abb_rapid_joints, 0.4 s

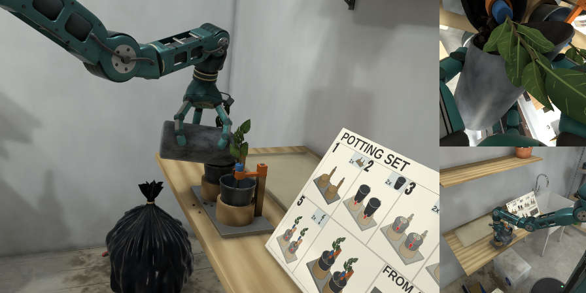R joints 0 48 56 14 -101 127, 578 -27 1051, -33 -33 -88, -46 -76 46, 102, tips 0 -74 150, 47 27 153, -44 25 153. Torso joints 827. Base. Camera -69 -717 1367, 68 66 -32, 71 -70 7
MoveAbsJ [0.3,48.0,55.9,13.7,-100.8,127.4], vmax, fine, tool0;
g_MoveTo 102.5;
Set_thumb [0.0,-74.0,150.2];
Set_index [46.5,26.9,152.8];
Set_middle [-44.1,25.4,153.3];
Set_torso [827.1];
Set_base [0.0,0.0,0.0];

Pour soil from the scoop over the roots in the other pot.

MoveAbsJ [0.4,48.1,56.2,14.0,-101.2,127.4], vmax, fine, tool0;
g_MoveTo 87.4;
Set_thumb [0.0,-47.4,152.2];
Set_index [33.8,19.2,151.2];
Set_middle [-33.8,19.1,151.3];
